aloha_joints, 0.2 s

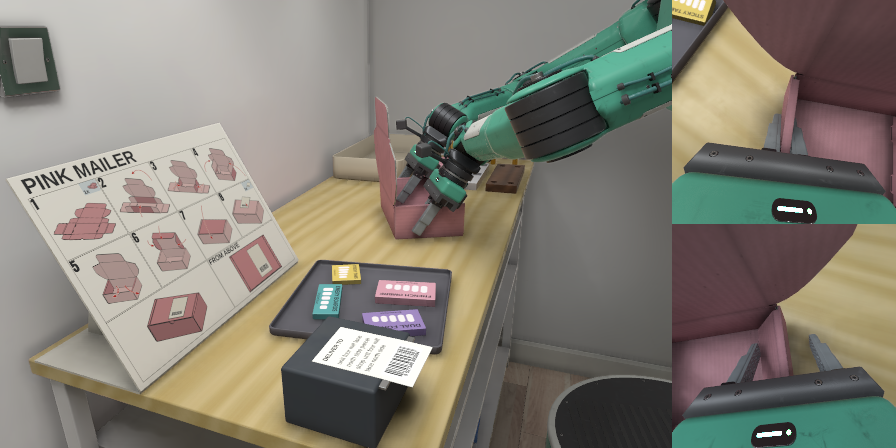R joints 53 36 -74 95 36 -61 48, 676 -137 36, 54 16 -82, 28 -96 -1, 72. L joints 69 23 -100 98 33 -80 103, 614 72 25, 53 15 -83, 27 -96 1, 9. Torso joints 681. Base. Camera 545 1101 407, 22 -91 -34, -97 -22 -4
[1.202, 0.404, -1.751, 1.712, 0.582, -1.402, 1.798, 0.08, 0.931, 0.625, -1.293, 1.666, 0.622, -1.057, 0.834, 0.66, 0.681, 0.000, 0.000, 0.000]

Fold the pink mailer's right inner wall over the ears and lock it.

[1.196, 0.404, -1.763, 1.712, 0.546, -1.397, 1.814, 0.07, 0.932, 0.623, -1.294, 1.664, 0.621, -1.060, 0.833, 0.66, 0.681, 0.000, 0.000, 0.000]
